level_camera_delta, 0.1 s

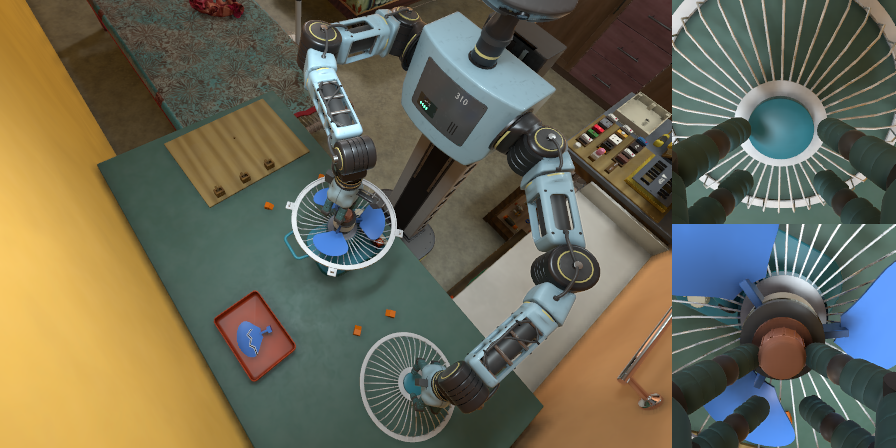R 93 724 394, 0 100 0, -53 0 -85, 24, tips 18 -21 130, 19 19 129, -19 17 129, -19 -17 129. L 311 868 -8, 0 100 0, -15 0 -99, 38, tips 19 27 131, 19 -27 131, -19 -27 131, -19 27 131. Base. Camera 971, 10 89 43, 99 -11 0

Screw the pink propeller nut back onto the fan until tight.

R497500489500427500508t500497501i500505502m500507502r500493502 L500500500500500500501t500500500i500500500m500499500r500501500 B500500500
